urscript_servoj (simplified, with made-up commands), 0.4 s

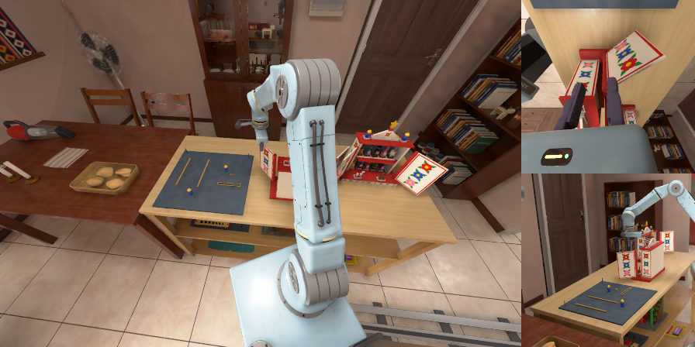R joints 8 31 6 94 -21 64 84, 589 -38 277, 0 0 -100, 98 -21 0, 34. Torso joints 585. Base. Head -19 49. Camera 13 159 770, 62 -21 -76, -32 -95 0
servoj([0.1375, 0.5489, 0.0985, 1.6367, -0.3698, 1.1234, 1.4646])
rq_move(135)
set_torso([0.585])
set_base([0.000, 0.000, 0.0000])
set_head([-0.3307, 0.8567])

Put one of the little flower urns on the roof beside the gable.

servoj([0.0846, 0.6752, 0.1393, 1.5309, -0.4007, 1.1028, 1.5112])
set_base([0.000, 0.000, -0.0001])
